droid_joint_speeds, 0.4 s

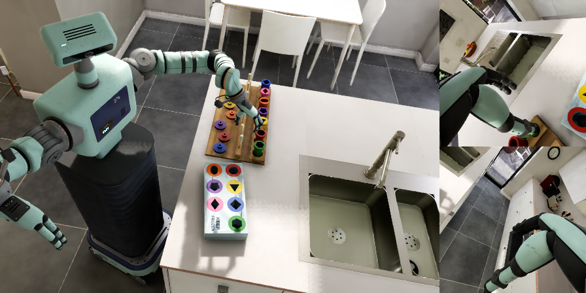R joints -17 106 70 92 149 -127 60, 313 -466 503, 0 0 -100, 100 0 0, 81, tips 13 -10 103, 18 89 104, 3 90 105. L joints 66 60 -36 111 100 -121 101, 503 219 293, 0 -1 -100, -99 -11 0, 60, tips 13 -3 105, 20 -75 106, 5 -76 105. Torso joints 356. Base. Camera 728 -578 1160, -24 59 -77, 89 46 8

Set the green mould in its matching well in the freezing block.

[0.00, 0.00, 0.00, 0.00, 0.00, 0.00, 0.00, 0.00, 0.000, 0.000, 0.000, 0.000, 0.000, 0.000, 0.000, 0.000, 0.000, -0.59, 0.09, 0.27, -0.23, -0.54, 0.57, -0.73, 0.25, 0.000, 0.000, 0.000, 0.000, 0.000, 0.000, 0.000, 0.000, 0.000, 0.000, 0.000, 0.000, 0.000]
